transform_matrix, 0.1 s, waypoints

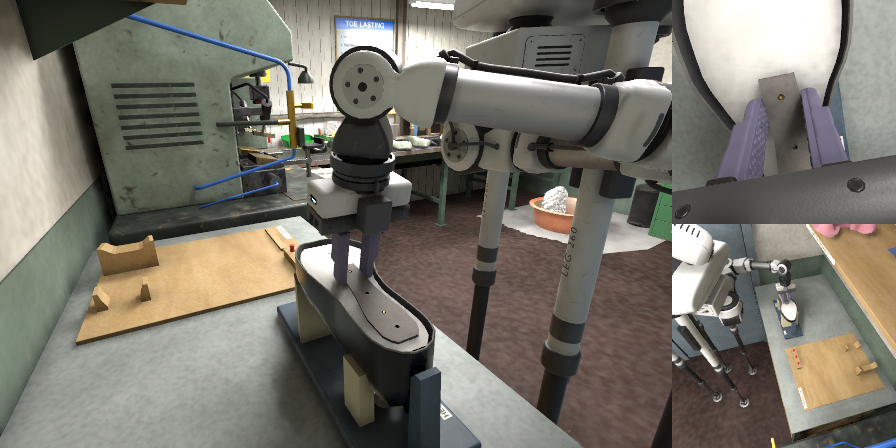R 496 256 161, 7 -16 -99, -92 -38 0, 26. Base. Camera 527 656 366, -3 -94 -34, -100 4 -3
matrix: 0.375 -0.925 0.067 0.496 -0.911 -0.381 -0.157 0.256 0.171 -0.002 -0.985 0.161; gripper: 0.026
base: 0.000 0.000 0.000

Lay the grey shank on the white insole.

matrix: 0.370 -0.927 0.057 0.496 -0.913 -0.374 -0.166 0.256 0.175 0.009 -0.985 0.161; gripper: 0.036
base: 0.001 0.000 0.000
